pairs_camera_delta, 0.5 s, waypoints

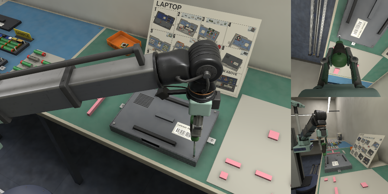R 140 78 756, 6 67 74, 14 -74 66, 31. Base. Camera 820, -6 -67 -74

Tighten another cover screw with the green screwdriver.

position x=+4 y=-3 z=+2 rotation rx=+5.0 ry=+53.8 rz=+59.7 grip=-9 | base forward=+0 left=+0 turn_left=+0.0
